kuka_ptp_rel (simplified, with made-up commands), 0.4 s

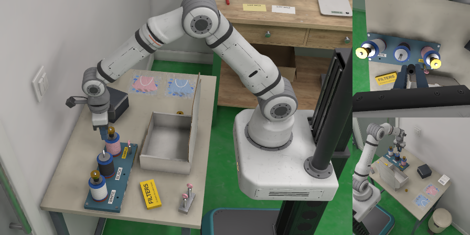R joints -4 35 96 0 50 -3, 621 42 187, -1 -1 -100, 13 -99 0, 17. Torso joints 596. Base. Camera 361 985 1182, 1 -72 -70, -100 -2 0

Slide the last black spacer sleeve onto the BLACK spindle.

PTP_REL {A1 -1.89, A2 1.61, A3 -2.05, A4 -0.27, A5 0.61, A6 1.30}
GRIP(8.1)
